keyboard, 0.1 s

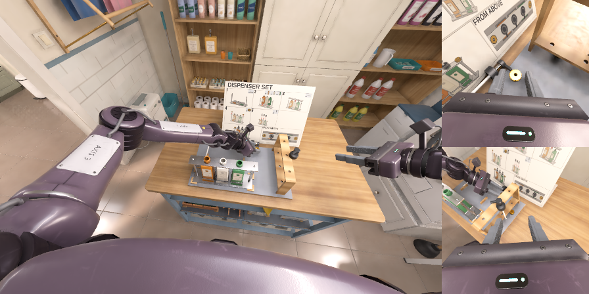R 393 378 269, -41 65 65, 85 0 53, 50. L 175 591 454, 71 64 29, 38 0 -93, 38. Base. Camera 1510, 0 79 61, 100 0 0

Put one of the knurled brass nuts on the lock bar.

L> d1 f3 w1
